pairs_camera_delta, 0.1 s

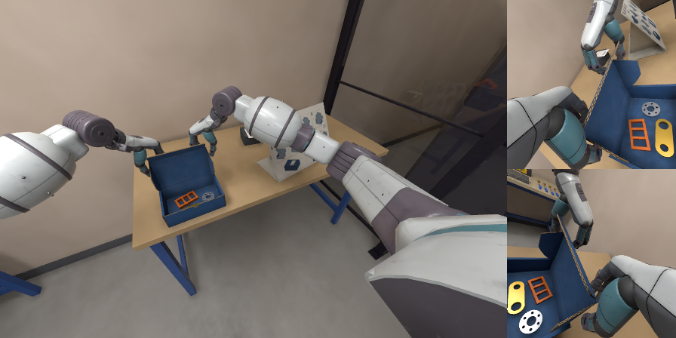R -203 -76 774, 0 74 67, -95 -22 24, 33, tips 21 31 153, 30 85 155, 5 85 155. L -386 -4 707, -5 76 65, -32 61 -73, 34, tips 21 -30 153, 30 -85 154, 6 -85 154. Base. Head -25 42. Camera 663, 0 -74 -67

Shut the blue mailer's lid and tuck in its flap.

R: position x=+2 y=+22 z=-7 rotation rx=+2.5 ry=-0.7 rz=+0.7 grip=-1 thumb thumb_x=+0 thumb_y=+0 thumb_z=+0 index index_x=+0 index_y=+0 index_z=-1 middle middle_x=+0 middle_y=+0 middle_z=+0 | L: position x=+16 y=+18 z=-3 rotation rx=+2.5 ry=-1.0 rz=+1.1 grip=+1 thumb thumb_x=+0 thumb_y=+1 thumb_z=-1 middle middle_x=+0 middle_y=+0 middle_z=+0 | base forward=+0 left=+0 turn_left=+0.0
